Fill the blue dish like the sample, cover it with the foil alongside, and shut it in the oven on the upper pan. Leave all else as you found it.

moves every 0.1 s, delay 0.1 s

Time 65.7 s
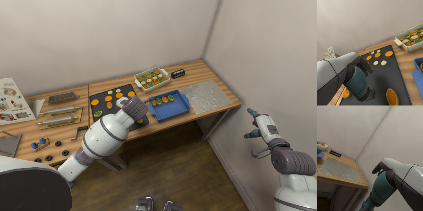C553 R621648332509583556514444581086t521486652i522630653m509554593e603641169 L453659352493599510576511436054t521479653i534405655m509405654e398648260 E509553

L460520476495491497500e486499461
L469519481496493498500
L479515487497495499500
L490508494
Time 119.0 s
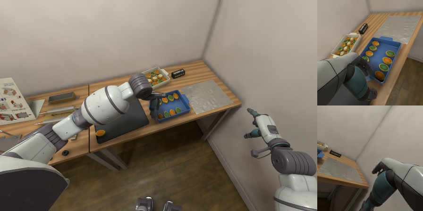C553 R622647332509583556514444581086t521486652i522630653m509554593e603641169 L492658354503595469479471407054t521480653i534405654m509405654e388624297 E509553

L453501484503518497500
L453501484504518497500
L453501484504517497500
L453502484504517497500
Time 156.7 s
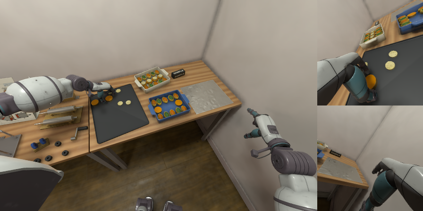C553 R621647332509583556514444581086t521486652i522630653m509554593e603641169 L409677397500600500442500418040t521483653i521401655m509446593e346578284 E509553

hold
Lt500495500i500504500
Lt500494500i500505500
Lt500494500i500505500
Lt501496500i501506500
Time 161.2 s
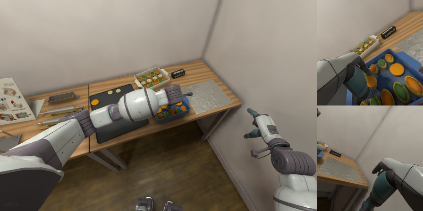C553 R622647332509583556514444581086t521486652i522630653m509554593e603641169 L513671377500600500538500407027t522476653i522411654m509446583e415625314 E509553

L500516501
L500509500
hold
hold
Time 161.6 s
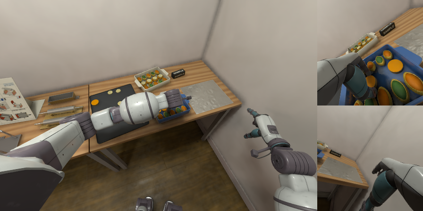C553 R621647332509583556514444581086t521486652i522630653m509554593e603641169 L513676377500600500538500407027t522476653i522411654m509446583e415626313 E509553

hold
Lt500496500i500503500
Lt500499500i500501500
Lt500501500i500499500
hold
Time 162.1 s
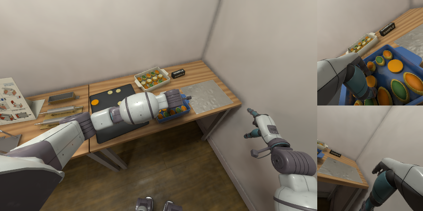C553 R622647332509583556514444581086t521486652i522630653m509554593e603641169 L513676377500600500538500407027t522476653i522410655m509446583e415626313 E509553

Lt500501500i500499500
Lt500501500
Lt500503500i499497500
Lm500500502
Li500497500m500500505
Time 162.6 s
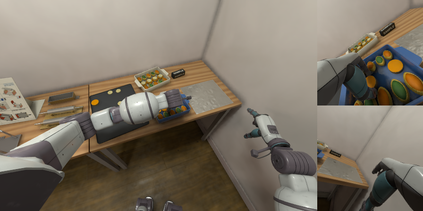C553 R622647332509583556514444581086t521486652i522630653m509554593e603641169 L513676377500600500538500407031t521478653i522408655m509446583e415626313 E509553

Lm500500506
L500499500m500500506
L500488500i500499500m500500504
L500476500m500500503
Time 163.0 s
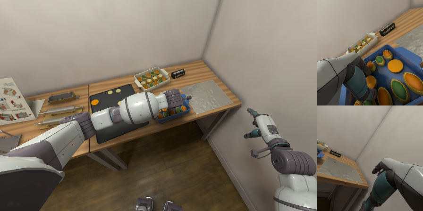C553 R622647332509583556514444581086t521486652i522630653m509554593e603641169 L513676377500600500538500407033t521480653i522406655m509446590e415626313 E509553

L499464500e499489510
L495461500t500499500e496486511
L480467501e483486505
L463479502e468488497
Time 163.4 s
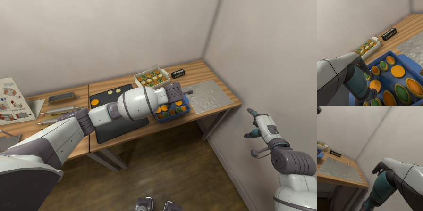C553 R622647332509583556514444581086t521486652i522630653m509554593e603641169 L512663377501600500538500407034t521480653i522405655m509446592e413622316 E509553

L450492502e456489489
L446498503e453488484
L445500504e452485482
L446500504e453483480
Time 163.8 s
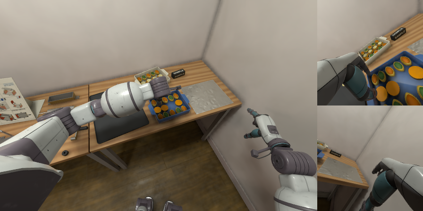C553 R622647332509583556514444581086t521486652i522630653m509554593e603641169 L494657378500600500538500407033t521479653i522405655m509446593e397617312 E509553

L445502503e454482478
L445501504e456481478
L445502504e457479477
L445501504e459477476
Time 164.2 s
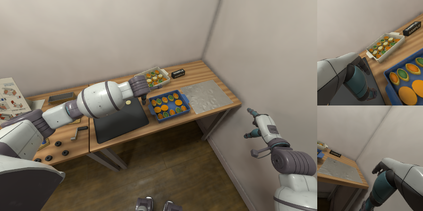C553 R622647332509583556514444581086t521486652i522630653m509554593e603641169 L471658380500600500538500407033t521479653i522405655m509446593e377609303 E509553

L445499504e461474475
L445501503e463473475
L446501503e465472475
L445501503e468471475
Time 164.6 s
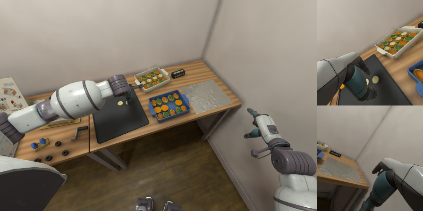C553 R622647332509583556514444581086t521486652i522630653m509554593e603641169 L448658381500600500538500407033t521479653i522405655m509446593e361599293 E509553

L445500504e470469475
L445501504e473469476
L446501504e475469477
L446502503e478469478
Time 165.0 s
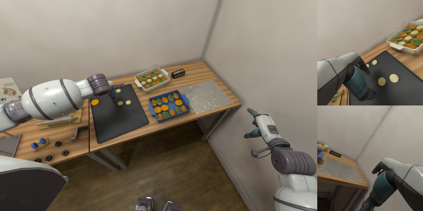C553 R622647332509583556514444581086t521486652i522630653m509554593e603641169 L425658383500600500538500407033t521479653i522405655m509446593e348586283 E509553

L445504503e481470479
L446506504e484472481
L450513503
L455518503
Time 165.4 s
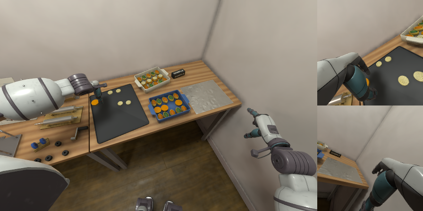C553 R622647332509583556514444581086t521486652i522630653m509554593e603641169 L402660384500600500538500407033t521479653i522405655m509446593e340574274 E509553

L466517502
L477513502
L489507501
hold
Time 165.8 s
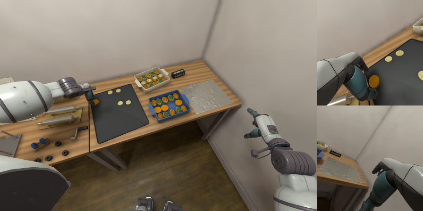C553 R622647332509583556514444581086t521486652i522630653m509554593e603641169 L387666385500600500538499407033t521479653i522405655m509446593e338570270 E509553

hold
hold
L499507505t500504500i500497500
L497513510i500496500
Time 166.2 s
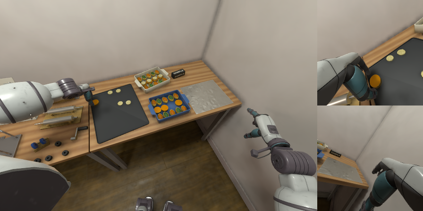C553 R622648332509583556514444581086t521486652i522630653m509554593e603641169 L386667385500600500538500407033t521479653i522405655m509446593e337570270 E509553

L498517509t500504500
L498516505
L500516501
L500514499
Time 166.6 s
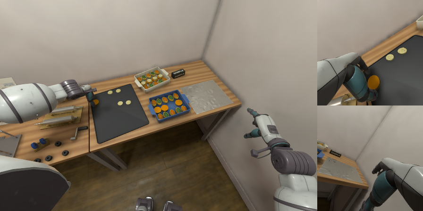C553 R622648332509583556514444581086t521486652i522630653m509554593e603641169 L385673388500600499538499407039t521483653i522401655m509446593e339575271 E509553

L500508499
L500503500
L500500501
hold
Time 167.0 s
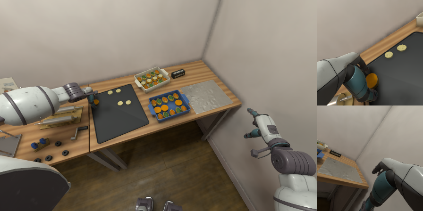C553 R622647332509583556514444581086t521486652i522630653m509554593e603641169 L385677388500600500538500407039t521483653i522401655m509446593e340577272 E509553

Lt500497500i500502500
Lt500494500i500505500
hold
Lt500495500i500505500
Lt500496500i500505500
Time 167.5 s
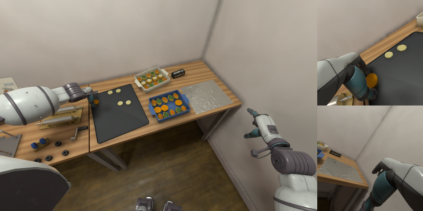C553 R622648332509583556514444581086t521486652i522630653m509554593e603641169 L385677388500600500538500407032t521478653i522406655m509446593e340577272 E509553

Li500505500
Lt500501500i500501500
Lt501497499i501503499m500500499
L500498500t501495499i501504499m500500496
L500487500i500505499
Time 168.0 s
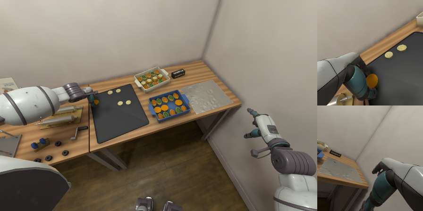C553 R622648332509583556514444581086t521486652i522630653m509554593e603641169 L385677388500600500538500407029t521477653i522409655m509446592e340577272 E509553

L501474500m500500496
L505462500m500500496
L512459498m500500496
L529468498m500500497
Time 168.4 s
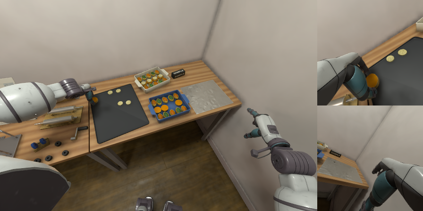C553 R622647332509583556514444581086t521486652i522630653m509554593e603641169 L386668388500600500538500407028t522476653i522409654m509446587e339572271 E509553

L545483497e508511513
L555494498e513522519
L557497498e517528522
L558501497e521532523
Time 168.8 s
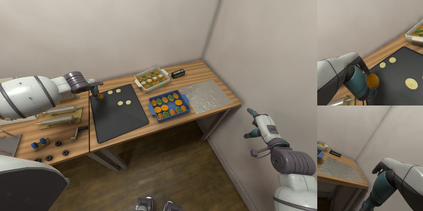C553 R622648332509583556514444581086t521486652i522630653m509554593e603641169 L402658387500600500538500407028t522476653i522409654m509446584e341575275 E509553

L558499497e524532524
L558499497e526532524
L558502496e529533525
L558500498e532531526
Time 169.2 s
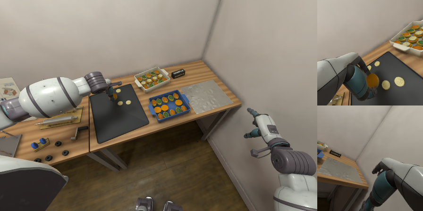C553 R622648332509583556514444582086t521486652i522630653m509554593e603641169 L426658386500600500538500408028t522476653i522409654m509446584e350588285 E509553

L558499498e534529527
L557501497e537529527
L557501497e539528526
L557499497e541525526
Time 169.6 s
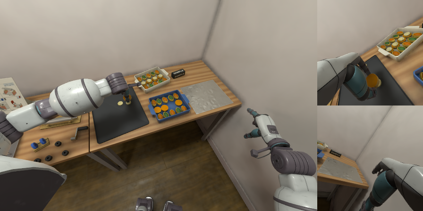C553 R621648332509583555514444582086t521486652i522630653m509554593e603641169 L451658384500600500538500408028t522476653i522409654m509446584e364601296 E509553

L558500497e543523525
L558501497e545522524
L558499497e547519523
L557500497e548518521
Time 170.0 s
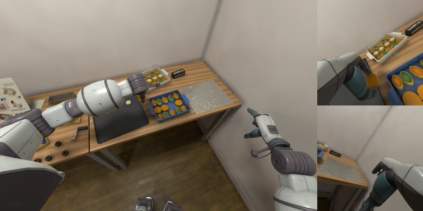C553 R622647332510583556514444581086t521486652i522630653m509554593e603641169 L475658384500600500538500408028t522476653i522409654m509446584e382611306 E509553

L558499497e550515520
L557501496e550514519
L557501497e551511517
L555505497e550511514
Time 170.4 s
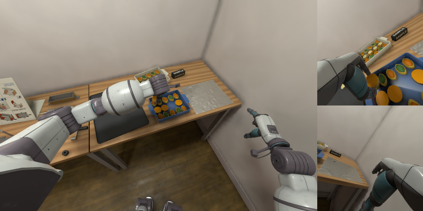C553 R622648332509583555514444582086t521486652i522630653m509554593e603641169 L502658382500600500538500408028t522476653i522409654m509446584e408619317 E509553

L551507498e547509511
L539511497e536508506
L527509499
L513505499
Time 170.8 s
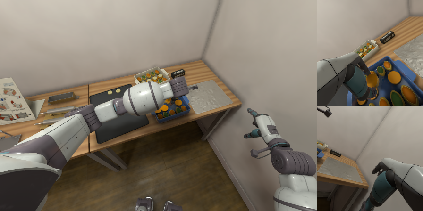C553 R621648332509583555514444582086t521486652i522630653m509554593e602641169 L520661381500600500538500408028t522476653i522409654m509446584e421621320 E509553

L504503499
hold
hold
L499510501
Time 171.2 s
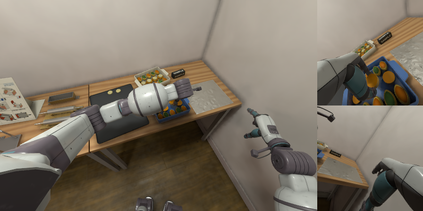C553 R622647332509583556514444581086t521486652i522630653m509554593e603641169 L523663381500600500538500407028t522476653i522409654m509446584e425622320 E509553

L499520501
L499525501
L500521501
L499519500e499503497
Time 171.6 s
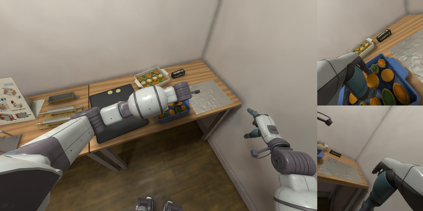C553 R621648332509583556514444582086t521486652i522630653m509554593e603641169 L523669381500600500538500407028t522476653i522409654m509446584e425624318 E509553

L499516500
L500508500
L501503500
hold
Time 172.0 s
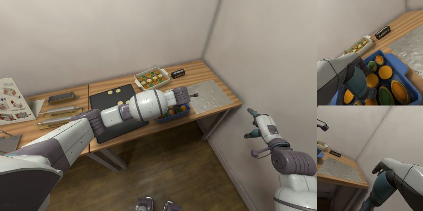C553 R622647332509583556514444581086t521486652i522630653m509554593e603641169 L523676381500600500538500407028t522476653i522409654m509446584e425626317 E509553

hold
Lt499497500i500503500m500500499
Lt500499500i500501500
Lt500501500i500499500m500500501
Lm500500501
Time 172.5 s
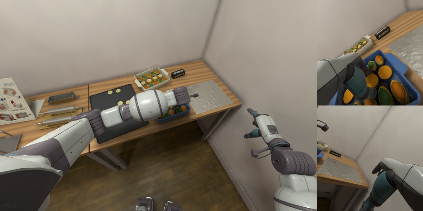C553 R622647332509583556514444581086t521486652i522630653m509554593e603641169 L523676382500600500538500407028t521476653i522409655m509446583e425626317 E509553

Lt500501500i500499500
Lt500501500i500499500
Li500499500
Lt501501500i500499500m500500501
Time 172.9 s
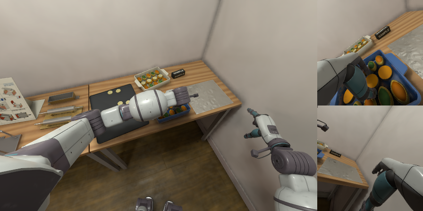C553 R621647332509583556514444581086t521486652i522630653m509554593e603641169 L523676382500600500538500407030t521477653i522408654m509446584e425626317 E509553

L500498500t500501500i500498500m500500505
L499489500t500501500m500500506
L499477500t500501500m500500506
L500466500
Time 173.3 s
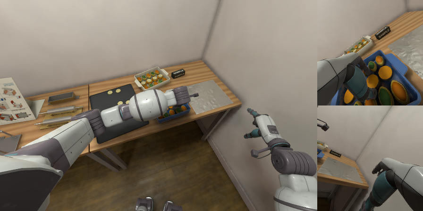C553 R621647332509583556514444581086t521486652i522630653m509554593e603641169 L523674381500600500538500407032t522478653i522406654m509446589e425625317 E509553

L497462499m500500502e498487511
L484466501
L469475504
L457487505
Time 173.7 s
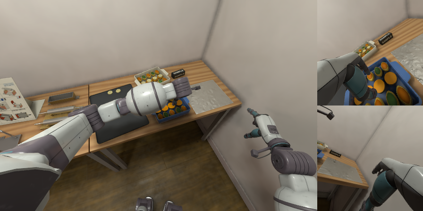C553 R621647332509583556514444581086t521486652i522630653m509554593e602641169 L520659382501600501538500407033t522479653i522405654m509446592e422621320 E509553

L454494505e460490492
L462498504
L473498503
L487500501m500500501
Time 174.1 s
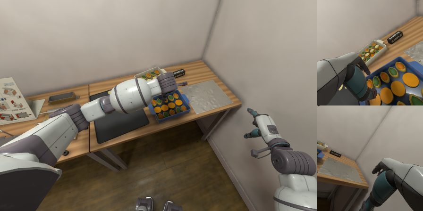C553 R622647332509582556514443581086t521486652i522630653m509554593e603641169 L504656384501600500538500407033t522479653i522405654m509446592e407617317 E509553

hold
L500500500
hold
hold
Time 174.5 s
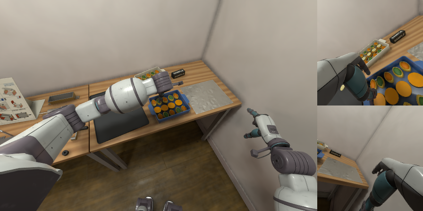C553 R622648332509583556514444581086t521486652i522630653m509554593e603641169 L500656384500600500538500407033t522479653i522405654m509446593e404617316 E509553

Lt500504501i500495501
Lt500515502i499483502
Lt500526501i500477501
Lt500525499i500473497
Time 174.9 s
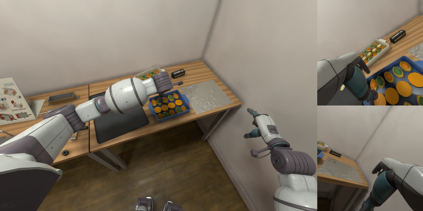C553 R622648332509583556514444581086t521486652i522630653m509554593e603641169 L500656384500600500538500407049t521489655i521393657m509446593e404617316 E509553

Lt500520496
Lt500510497
hold
hold
